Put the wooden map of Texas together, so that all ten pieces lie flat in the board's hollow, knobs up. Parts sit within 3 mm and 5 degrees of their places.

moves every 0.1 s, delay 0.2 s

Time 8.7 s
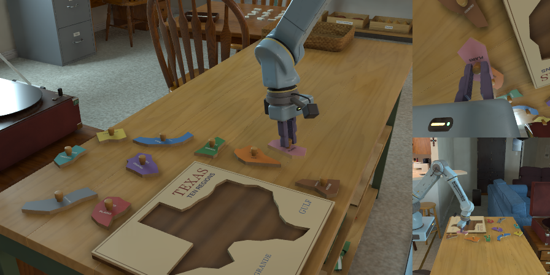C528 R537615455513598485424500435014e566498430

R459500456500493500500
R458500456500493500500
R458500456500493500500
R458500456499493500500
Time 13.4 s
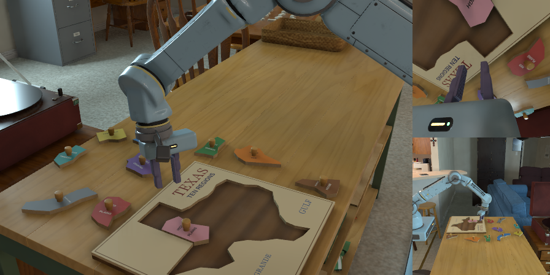C528 R473618433507598482406500466027e533525418

R476502556500532501500
R480504548500528501500
R485506535500521501500
R490506522500513501500
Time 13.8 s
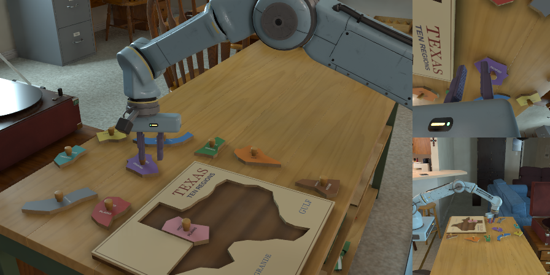C528 R463618457497598480401500516027e530542429

R494504512500507500500
R498502505500503500500
hold
hold
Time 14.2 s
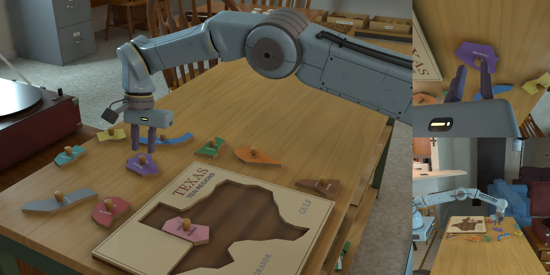C528 R459620466493598481406500534027e529551432

hold
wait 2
R499505500
R499510500
R500514500
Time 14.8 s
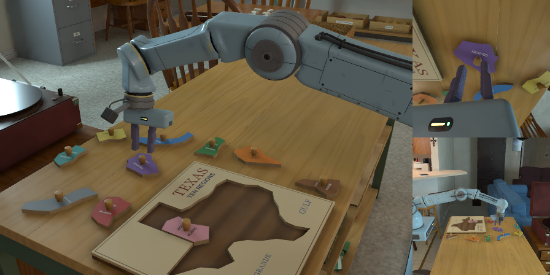C528 R459620466493598481406499534027e529551432

R500514500
R500513500
R500509500500501500473
R500504500
